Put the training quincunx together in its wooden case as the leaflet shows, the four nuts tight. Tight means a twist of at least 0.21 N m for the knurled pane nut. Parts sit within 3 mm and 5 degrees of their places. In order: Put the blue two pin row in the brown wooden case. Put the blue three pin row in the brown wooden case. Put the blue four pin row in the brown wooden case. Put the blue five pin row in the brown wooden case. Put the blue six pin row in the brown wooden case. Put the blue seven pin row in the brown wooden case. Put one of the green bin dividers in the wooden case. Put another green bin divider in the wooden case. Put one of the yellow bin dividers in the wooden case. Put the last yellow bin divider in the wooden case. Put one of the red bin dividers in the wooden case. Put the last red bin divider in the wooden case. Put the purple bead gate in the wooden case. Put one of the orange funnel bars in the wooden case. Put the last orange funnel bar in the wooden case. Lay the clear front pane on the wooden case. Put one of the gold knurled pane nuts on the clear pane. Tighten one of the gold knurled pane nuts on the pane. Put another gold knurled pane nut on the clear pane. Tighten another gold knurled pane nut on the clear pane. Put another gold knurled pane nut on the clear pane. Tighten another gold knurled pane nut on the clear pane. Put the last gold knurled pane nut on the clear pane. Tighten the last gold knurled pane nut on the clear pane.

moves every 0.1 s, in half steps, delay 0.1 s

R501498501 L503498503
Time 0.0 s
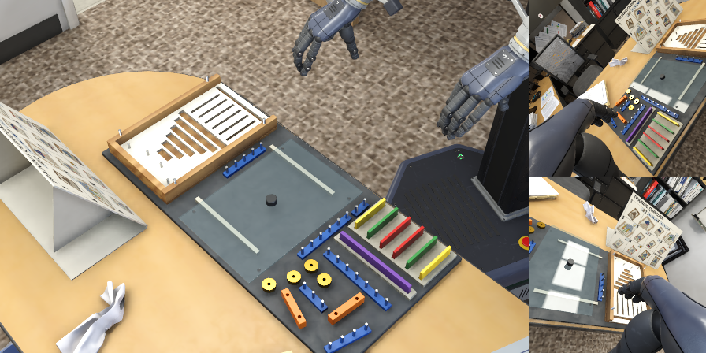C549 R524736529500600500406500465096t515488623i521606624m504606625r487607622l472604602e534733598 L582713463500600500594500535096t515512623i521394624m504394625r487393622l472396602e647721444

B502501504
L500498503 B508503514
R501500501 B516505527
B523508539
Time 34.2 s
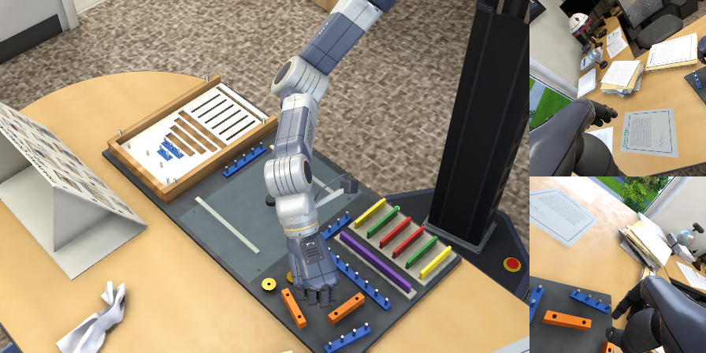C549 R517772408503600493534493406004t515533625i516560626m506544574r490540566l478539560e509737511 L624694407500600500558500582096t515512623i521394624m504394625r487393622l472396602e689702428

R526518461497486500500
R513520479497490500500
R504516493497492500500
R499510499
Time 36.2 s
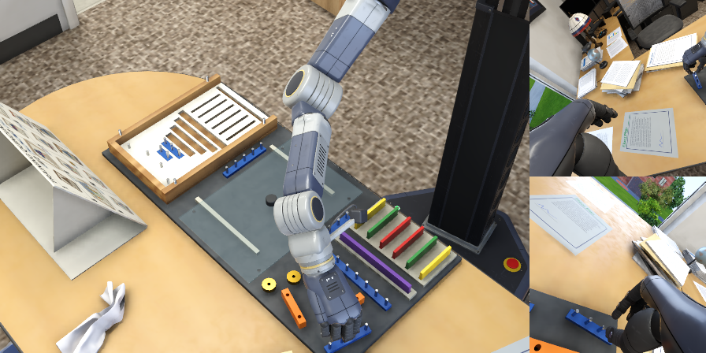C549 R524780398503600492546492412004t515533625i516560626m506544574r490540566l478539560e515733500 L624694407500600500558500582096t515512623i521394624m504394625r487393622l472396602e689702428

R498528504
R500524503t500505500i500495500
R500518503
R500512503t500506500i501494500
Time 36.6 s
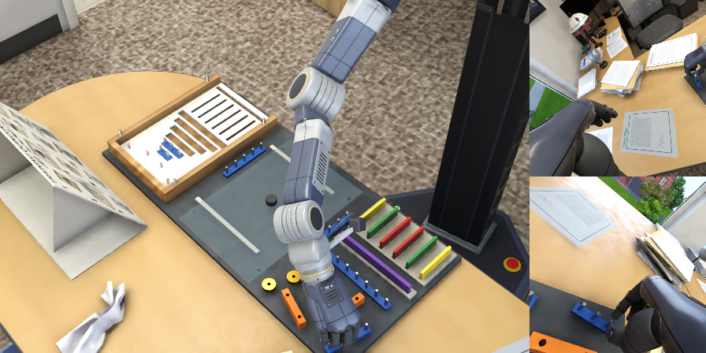C549 R524786398503600492546492412002t515534625i516559626m506544574r490540566l478539560e516734500 L624694407500600500558500582096t515512623i521394624m504394625r487393622l472396602e689702428

Rt500505500i501494500
Rt501504498i501495498
Rt501506497i501493497m500500497r500500497l501501498
Rt501507497
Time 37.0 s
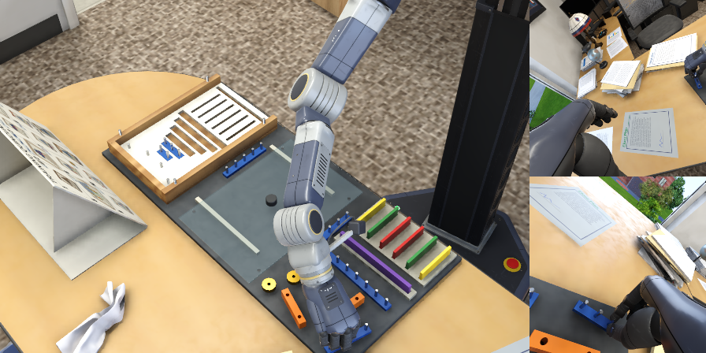C549 R523788398503600492546491412000t515538625i516555626m506544574r490540566l478539560e517734500 L624694407500600500558500582096t515512623i521394624m504394625r487393622l472396602e689702428

Rt501509498i501491498m500500497r500500497l501500497
Rt501509498m500500497r500500497l500500498
R500496503m500500497r500500497l500500498
R500488503m500500497r500500497l500500498
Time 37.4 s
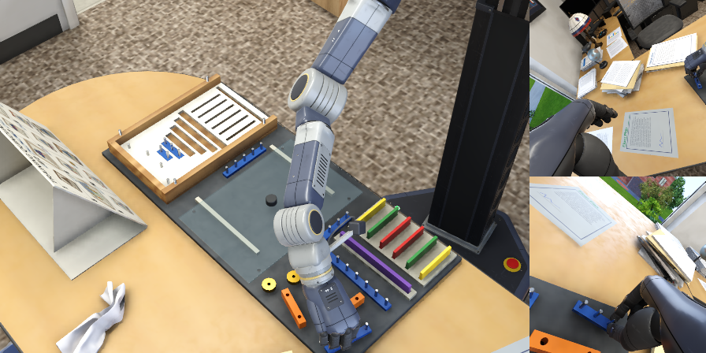C549 R524788398503600492546491412000t515538625i516554626m506544570r490540562l479539557e517734500 L624694407500600500558500582096t515512623i521394624m504394625r487393622l472396602e689702428

R500476503
R500458503i502491497m500500497r500501498l500501498e484484498
R498442504e480482500
R493436513e479486507
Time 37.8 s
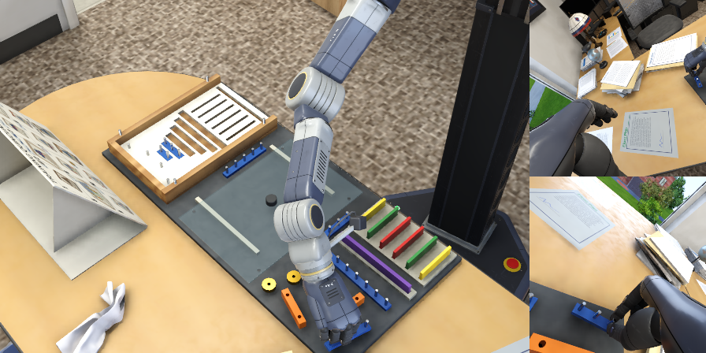C549 R524783398503600492546492412000t515538625i516554626m506544567r490540559l479540554e515733501 L624694407500600501558500582096t515512623i521394624m504394625r487393622l472396602e689702428

R487440524m500500499r499501499l500501499
R475452540501506499500
R462466558501510499500
R449482579500514500500
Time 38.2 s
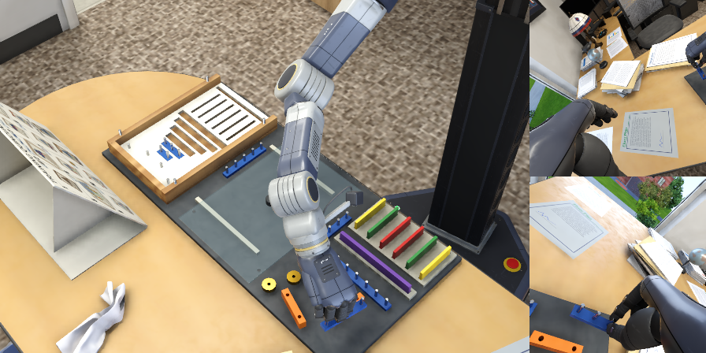C549 R520770403503600492544492411000t515538625i517554626m506544565r490541558l478541553e510732505 L625694407500600501558500582096t515512623i521394624m504394625r487393622l472396602e689702428

R438492598500520500500
R434498604501524499500
R432498606501526499500e502538589
R432500606500530500500e512536588
